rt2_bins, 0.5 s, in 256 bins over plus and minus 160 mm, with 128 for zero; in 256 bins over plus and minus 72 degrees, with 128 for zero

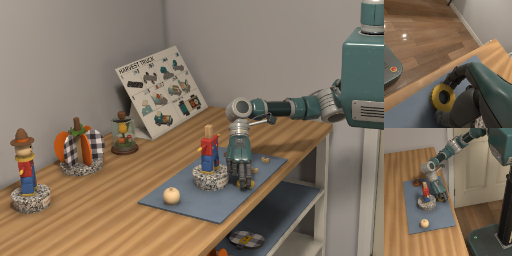R 419 -70 22, 0 1 -100, -34 94 0, 49, tips 15 14 124, 24 78 125, 6 78 125, -10 40 64, -21 39 57. Base. Camera -116 1485 816, 39 -85 -35, -92 -40 -5

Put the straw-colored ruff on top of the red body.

0 128 128 148 128 128 128 164 128 130 128 128 126 128 128 126 128 128 128 124 128 129 125 128 128 128
